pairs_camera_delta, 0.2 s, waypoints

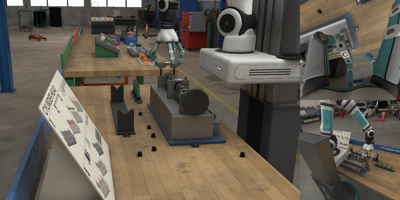R 75 -172 1607, -1 96 27, 89 -12 45, 89, tips 0 -48 147, 113 -36 129, 34 47 147, -30 42 147, -113 -37 129. Base. Camera 466, 1 -96 -26

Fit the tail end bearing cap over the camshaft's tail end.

position x=+0 y=+4 z=+1 rotation rx=-0.4 ry=-0.3 rz=+0.2 grip=-15 thumb thumb_x=+0 thumb_y=+16 thumb_z=-4 index index_x=+0 index_y=+0 index_z=+0 middle middle_x=+0 middle_y=+0 middle_z=+0 ring ring_x=+8 ring_y=-20 ring_z=-4 little little_x=+1 little_y=+1 little_z=+0 | base forward=+0 left=+0 turn_left=+0.0
